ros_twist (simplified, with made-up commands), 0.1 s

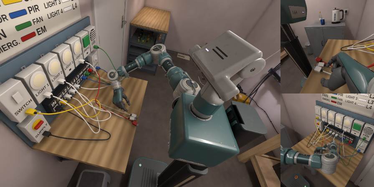R 336 -224 53, -66 4 -75, 5 100 1, 24, tips 15 20 124, 15 74 126, 6 44 74, -10 40 66, -21 39 59. Base. Camera 253 312 738, 3 -71 -71, -97 -19 15

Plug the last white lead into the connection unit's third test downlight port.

twist: {linear: {x: -0.015, y: 0.018, z: -0.013}, angular: {x: -0.03, y: -0.02, z: -0.09}}
gripper: {position: 0.023}
thumb: {thumb_x: 0.004, thumb_y: 0.015, thumb_z: -0.008}
index: {index_x: 0.000, index_y: -0.012, index_z: -0.002}
middle: {middle_x: 0.000, middle_y: 0.000, middle_z: 0.000}
ring: {ring_x: 0.000, ring_y: 0.000, ring_z: 0.000}
little: {little_x: 0.000, little_y: 0.000, little_z: 0.000}
cmd_vel: {linear: {x: 0.000, y: 0.000}, angular: {z: 0.00}}
